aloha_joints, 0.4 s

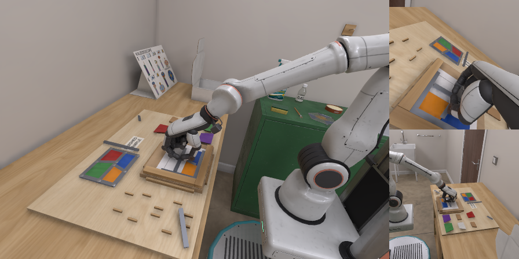R joints 1 -13 136 -6 26 -6, 511 16 31, -4 2 -100, 100 -3 -4, 0, tips 24 55 155, 27 77 156, 9 63 92, -15 60 82, -31 58 75. Torso joints 401. Base. Camera 391 541 484, 13 -85 -51, -97 -22 12
[0.017, -0.226, 2.365, -0.106, 0.454, -0.101, 0.00, 0.024, 0.055, 0.155, 0.027, 0.077, 0.156, 0.009, 0.063, 0.092, -0.015, 0.060, 0.082, -0.031, 0.058, 0.075, 0.401, 0.000, 0.000, 0.000]

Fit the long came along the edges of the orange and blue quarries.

[0.013, -0.225, 2.365, -0.126, 0.453, -0.071, 0.04, 0.025, 0.047, 0.155, 0.025, 0.086, 0.157, 0.009, 0.062, 0.100, -0.014, 0.059, 0.090, -0.030, 0.054, 0.081, 0.401, 0.000, 0.000, 0.000]
